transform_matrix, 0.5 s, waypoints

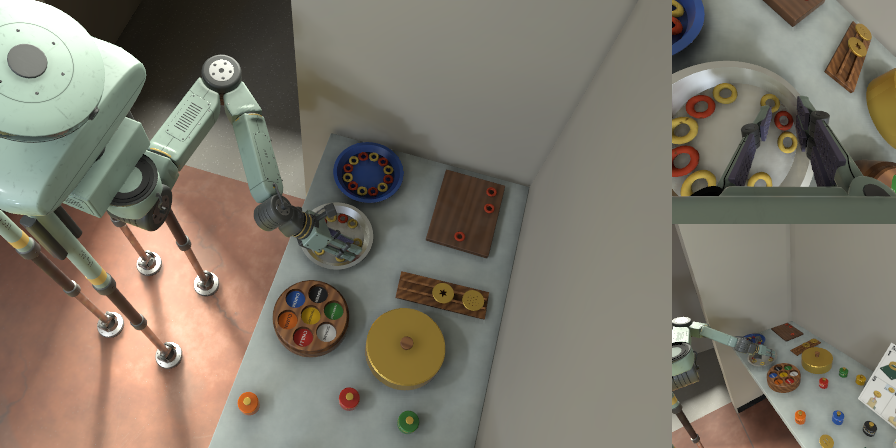R 669 172 31, 68 26 -69, 60 -73 33, 32. Base. Camera 883 -435 1473, -17 41 -90, 92 39 1
matrix: 0.415 0.605 0.680 0.669 0.638 -0.726 0.256 0.172 0.648 0.328 -0.687 0.031; gripper: 0.032
base: 0.000 0.000 0.000

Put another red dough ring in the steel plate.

matrix: 0.431 0.595 0.679 0.681 0.628 -0.738 0.248 0.180 0.648 0.319 -0.691 0.049; gripper: 0.033
